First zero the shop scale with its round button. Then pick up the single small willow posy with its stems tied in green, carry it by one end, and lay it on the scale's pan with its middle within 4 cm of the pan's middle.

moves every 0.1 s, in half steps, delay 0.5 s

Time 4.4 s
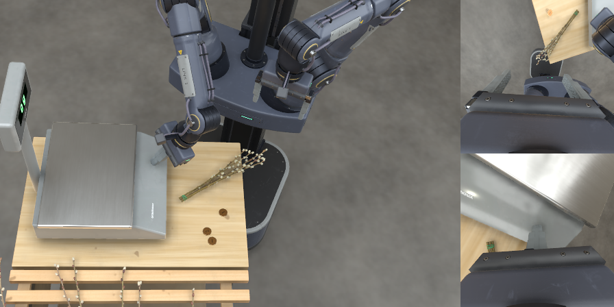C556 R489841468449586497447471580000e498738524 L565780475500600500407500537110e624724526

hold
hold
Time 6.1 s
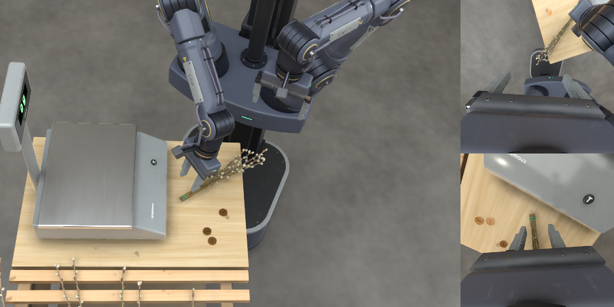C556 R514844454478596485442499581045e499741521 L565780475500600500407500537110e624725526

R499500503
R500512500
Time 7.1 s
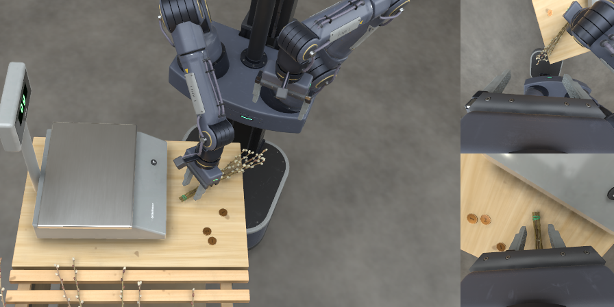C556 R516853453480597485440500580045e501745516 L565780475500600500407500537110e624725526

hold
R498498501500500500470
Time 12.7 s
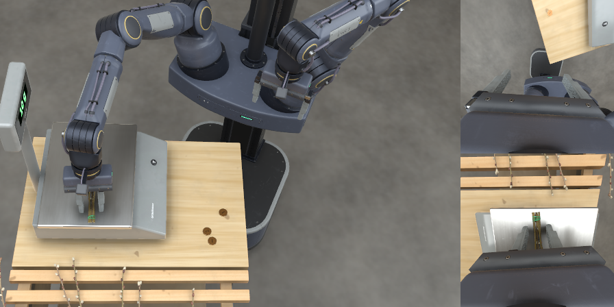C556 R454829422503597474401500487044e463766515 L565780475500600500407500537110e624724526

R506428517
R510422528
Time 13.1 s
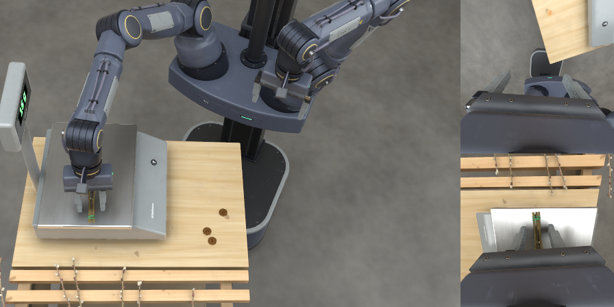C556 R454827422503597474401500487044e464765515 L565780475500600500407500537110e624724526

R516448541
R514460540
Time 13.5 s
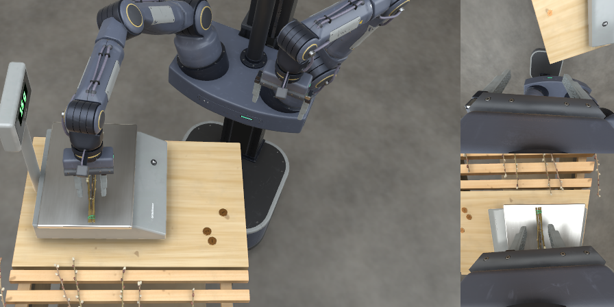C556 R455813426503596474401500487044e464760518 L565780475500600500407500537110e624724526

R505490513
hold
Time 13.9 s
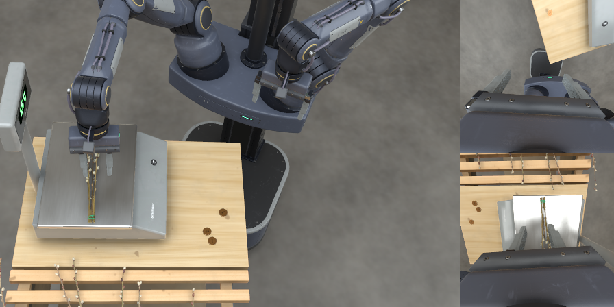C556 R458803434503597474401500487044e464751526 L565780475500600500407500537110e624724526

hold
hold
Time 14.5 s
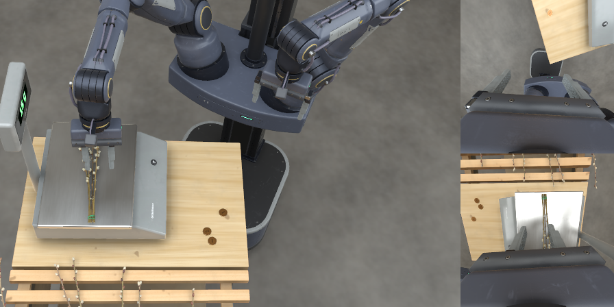C556 R459801436503597474401500487044e464748530 L565780475500600500407500537110e624724526

hold
hold
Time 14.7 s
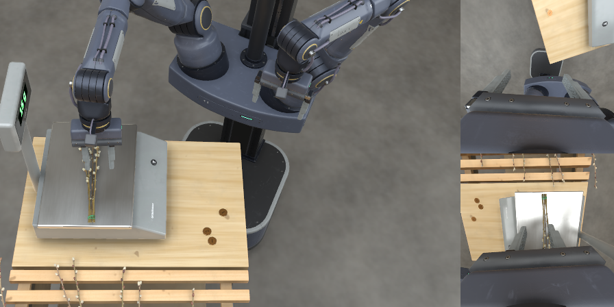C556 R459801436503597474401500487044e464748530 L565780475500600500407500537110e624724526

hold
hold
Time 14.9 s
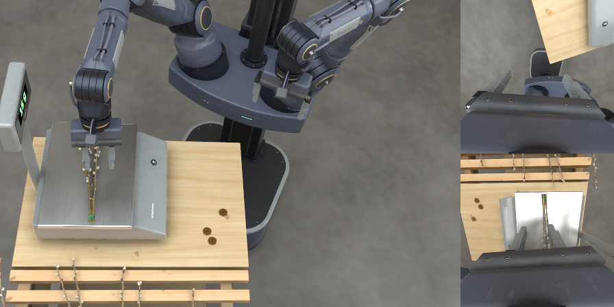C556 R459801436503597474401500487044e464748530 L565780475500600500407500537110e624724526

done
